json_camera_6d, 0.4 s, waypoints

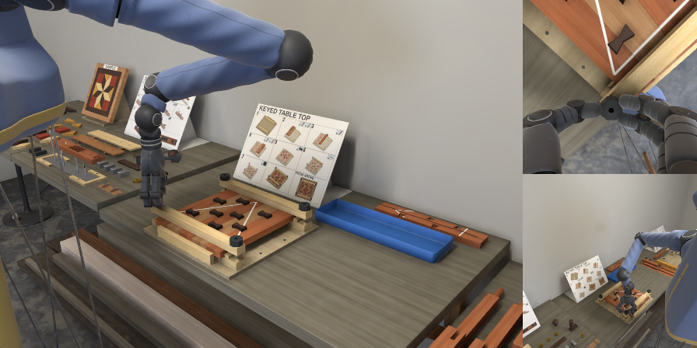R -315 85 1507, 3 93 37, -6 37 -93, 24, tips 0 -23 158, 15 23 160, -15 24 160. Base. Camera 724, -2 -93 -37
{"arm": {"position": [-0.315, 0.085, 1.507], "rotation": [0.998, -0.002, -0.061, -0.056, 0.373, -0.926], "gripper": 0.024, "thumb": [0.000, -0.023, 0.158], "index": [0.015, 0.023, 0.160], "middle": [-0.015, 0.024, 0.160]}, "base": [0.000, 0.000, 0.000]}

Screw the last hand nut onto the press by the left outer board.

{"arm": {"position": [-0.314, 0.086, 1.505], "rotation": [0.698, 0.250, -0.671, -0.715, 0.277, -0.641], "gripper": 0.009, "thumb": [0.000, -0.006, 0.149], "index": [0.015, 0.009, 0.154], "middle": [-0.015, 0.008, 0.153]}, "base": [0.000, 0.000, 0.000]}
